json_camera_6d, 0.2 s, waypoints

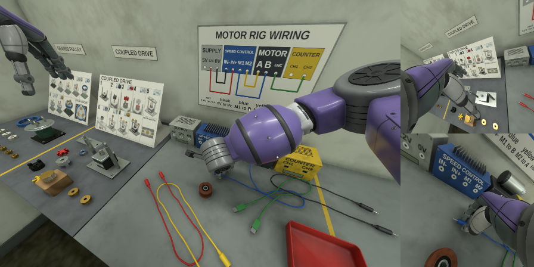R 79 151 520, 0 81 59, 50 -51 70, 7, tips 14 32 125, 24 55 126, 6 55 125, -10 40 64. L -327 -116 295, 0 80 59, 18 58 -79, 96, tips 15 12 123, 21 -106 124, 4 -106 125, -13 -107 122. Base. Camera 445, 0 -81 -59
{"right": {"position": [0.079, 0.151, 0.520], "rotation": [-0.869, -0.296, 0.398, 0.496, -0.512, 0.701], "gripper": 0.007, "thumb": [0.014, 0.032, 0.125], "index": [0.024, 0.055, 0.126], "middle": [0.006, 0.055, 0.125], "ring": [-0.010, 0.040, 0.064]}, "left": {"position": [-0.327, -0.116, 0.295], "rotation": [0.984, -0.110, 0.143, 0.180, 0.584, -0.791], "gripper": 0.096, "thumb": [0.015, 0.012, 0.123], "index": [0.021, -0.106, 0.124], "middle": [0.004, -0.106, 0.125], "ring": [-0.013, -0.107, 0.122]}, "base": [0.000, 0.000, 0.000]}

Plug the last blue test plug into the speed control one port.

{"right": {"position": [0.080, 0.153, 0.522], "rotation": [-0.868, -0.293, 0.401, 0.497, -0.515, 0.699], "gripper": 0.000, "thumb": [0.016, 0.047, 0.120], "index": [0.022, 0.048, 0.123], "middle": [0.006, 0.050, 0.123], "ring": [-0.010, 0.040, 0.061]}, "left": {"position": [-0.327, -0.116, 0.296], "rotation": [0.984, -0.110, 0.143, 0.180, 0.584, -0.791], "gripper": 0.096, "thumb": [0.015, 0.012, 0.123], "index": [0.021, -0.106, 0.124], "middle": [0.004, -0.106, 0.125], "ring": [-0.013, -0.107, 0.122]}, "base": [0.000, 0.000, 0.000]}
